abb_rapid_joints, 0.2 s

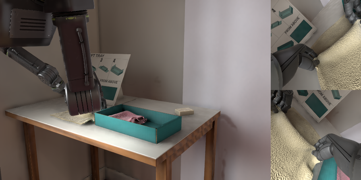R joints 9 -2 -47 90 -22 -71 49, 438 51 760, 1 0 -100, 100 3 1, 1, tips 15 38 102, 18 51 105, 4 52 105, -11 46 103, -23 47 92. L joints 59 55 -108 103 9 -40 86, 459 224 759, 1 -1 -100, -98 19 -1, 0, tips 14 -40 101, 18 -52 105, 2 -48 104, -11 -45 102, -23 -47 92. Torso joints 768. Base. Camera -332 -656 1082, 82 53 -20, 54 -84 -1
T_ROB_R: MoveAbsJ [9.3,-1.6,-47.4,89.5,-22.2,-71.0,49.1], vmax, fine, tool0;
T_ROB_R: g_MoveTo 1.4;
T_ROB_R: Set_thumb [14.8,37.7,101.8];
T_ROB_R: Set_index [18.0,51.5,105.2];
T_ROB_R: Set_middle [4.4,51.9,105.3];
T_ROB_R: Set_ring [-11.0,45.6,102.8];
T_ROB_R: Set_little [-22.6,46.6,92.0];
T_ROB_L: MoveAbsJ [59.0,54.9,-108.2,103.5,8.8,-39.7,85.8], vmax, fine, tool0;
T_ROB_L: g_MoveTo 0.0;
T_ROB_L: Set_thumb [14.4,-40.0,100.7];
T_ROB_L: Set_index [18.2,-52.5,105.2];
T_ROB_L: Set_middle [1.5,-48.3,103.9];
T_ROB_L: Set_ring [-10.6,-44.8,102.2];
T_ROB_L: Set_little [-23.4,-46.9,92.0];
Set_torso [768.5];
Set_base [0.0,0.0,0.0];

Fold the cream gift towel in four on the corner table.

T_ROB_R: MoveAbsJ [10.0,-2.0,-47.0,93.1,-21.3,-75.0,46.9], vmax, fine, tool0;
T_ROB_R: g_MoveTo 0.0;
T_ROB_R: Set_thumb [19.6,72.5,75.7];
T_ROB_R: Set_index [16.2,25.4,92.0];
T_ROB_R: Set_middle [4.0,37.3,99.0];
T_ROB_R: Set_ring [-11.0,45.1,102.6];
T_ROB_L: MoveAbsJ [63.2,56.8,-110.1,107.1,11.9,-40.9,84.4], vmax, fine, tool0;
T_ROB_L: Set_thumb [19.3,-71.8,75.8];
T_ROB_L: Set_index [15.9,-25.5,92.0];
T_ROB_L: Set_middle [3.5,-36.3,98.9];
T_ROB_L: Set_ring [-10.6,-44.8,102.3];
T_ROB_L: Set_little [-22.6,-46.1,92.0];
Set_base [0.0,0.1,0.0];
